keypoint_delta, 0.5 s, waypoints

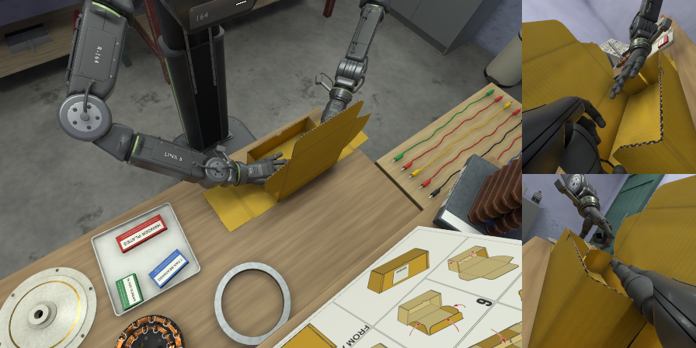R 79 760 417, 43 87 25, 89 -46 7, 25, tips 48 87 62, 23 120 82, 3 129 86, -15 121 82, -34 104 71. L 222 716 521, -15 93 -34, 32 37 87, 34, tips 13 -7 92, 13 -71 93, 5 -37 62, -8 -33 56, -18 -33 50. Base. Camera 778, 5 88 48, 100 -6 0

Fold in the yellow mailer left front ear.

R500516497496499512504495510t499500501i500500500m500499501r500500500l500499501 L542468527504500495490493494t500500500i500500500m500500499r500500499l501500500 B499500500
